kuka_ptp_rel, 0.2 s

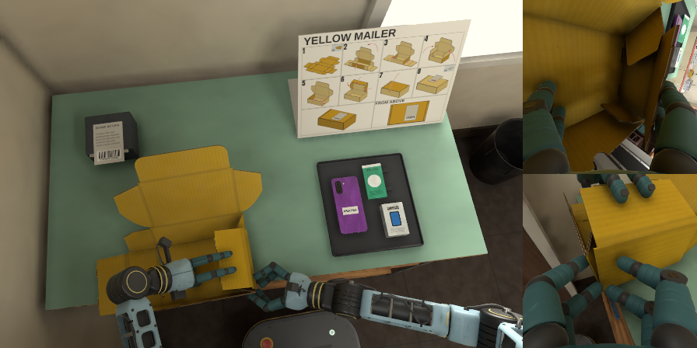R joints 9 24 -72 94 22 -7 85, 310 129 38, 34 86 -37, 93 -37 0, 30, tips 19 -31 130, 19 16 126, -19 2 121, -19 -16 127. L joints -13 20 14 102 68 -92 90, 360 235 64, 11 -70 -70, 6 -70 71, 112, tips 19 66 132, 19 -70 129, -19 -67 131, -19 66 131. Torso joints 794. Base. Camera 236 149 1104, 31 -7 -95, -17 -99 1

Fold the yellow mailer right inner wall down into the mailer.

R: PTP_REL {A1 1.41, A2 0.30, A3 -1.29, A4 -0.34, A5 0.76, A6 0.63, A7 0.23}
R: GRIP(14.8)
R: SET_thumb({thumb_x -0.3, thumb_y -7.3, thumb_z 2.3})
R: SET_index({index_x 0.0, index_y 11.1, index_z 5.6})
R: SET_middle({middle_x 0.0, middle_y 5.0, middle_z 3.2})
R: SET_ring({ring_x 0.0, ring_y -9.9, ring_z 5.2})
L: PTP_REL {A1 0.07, A2 0.01, A3 -0.03, A4 -0.09, A5 -0.01, A6 0.00, A7 -0.01}
L: SET_index({index_x 0.0, index_y 0.9, index_z 0.5})
L: SET_middle({middle_x 0.0, middle_y 0.5, middle_z 0.9})
